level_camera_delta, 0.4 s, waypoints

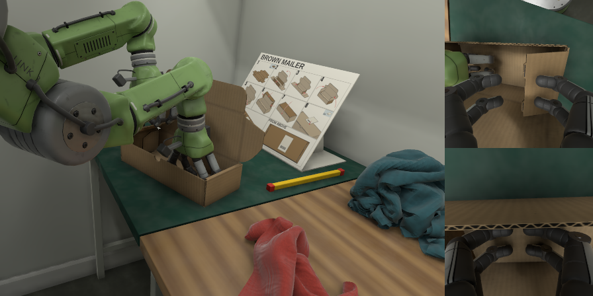R -33 372 671, 9 99 10, -76 0 65, 12, tips 18 -15 126, 18 14 126, -18 17 130, -18 -17 131. L -144 271 765, 23 95 -20, -73 30 62, 45, tips 18 30 130, 18 -31 131, -18 -31 131, -18 31 131. Base. Camera 371, 4 38 93, 100 -9 0

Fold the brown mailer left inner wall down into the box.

R499511497500500500507t500497504i500504504m500499500r500500500 L527530478497500498501t500501501i500500500m500500500r500500500
